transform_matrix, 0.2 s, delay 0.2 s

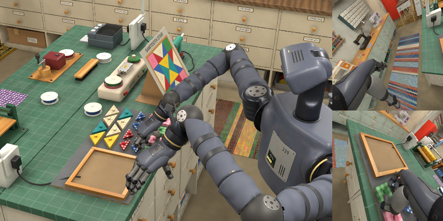R 385 -481 891, 0 0 -100, 100 2 0, 14, tips 17 26 106, 17 67 108, 6 43 74, -10 40 66, -21 39 60. L 536 -7 1171, 0 0 -100, -100 0 0, 96, tips 15 12 123, 21 -106 124, 4 -106 125, -13 -107 122, -28 -104 102. Camera 851 926 2064, -30 -78 -56, -94 35 1
right matrix: -0.022 1.000 0.000 0.385 1.000 0.022 -0.001 -0.481 -0.001 0.000 -1.000 0.891; gripper: 0.014; thumb: 0.017 0.026 0.106; index: 0.017 0.067 0.108; middle: 0.006 0.043 0.074; ring: -0.010 0.040 0.066; little: -0.021 0.039 0.060
left matrix: 0.000 -1.000 0.000 0.536 -1.000 0.000 0.000 -0.007 0.000 0.000 -1.000 1.171; gripper: 0.096; thumb: 0.015 0.012 0.123; index: 0.021 -0.106 0.124; middle: 0.004 -0.106 0.125; ring: -0.013 -0.107 0.122; little: -0.028 -0.104 0.102

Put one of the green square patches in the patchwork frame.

right matrix: -0.023 1.000 0.000 0.385 1.000 0.023 -0.001 -0.481 -0.001 0.000 -1.000 0.882; thumb: 0.018 0.026 0.107
left matrix: 0.001 -1.000 -0.001 0.536 -1.000 -0.001 0.000 -0.007 0.000 0.001 -1.000 1.171
